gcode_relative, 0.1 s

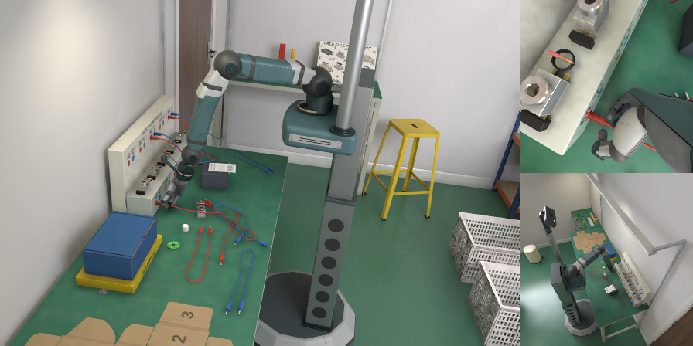R 549 275 830, 32 70 -64, 4 -68 -73, 13, tips 17 27 107, 17 67 108, 6 43 74. Base. Camera -49 1718 1824, 15 -87 -47, -97 -21 8

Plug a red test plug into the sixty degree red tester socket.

G91 G1 X-0.6 Y0.8 Z-0.1 A0.0 B0.0 C0.0 S12.6
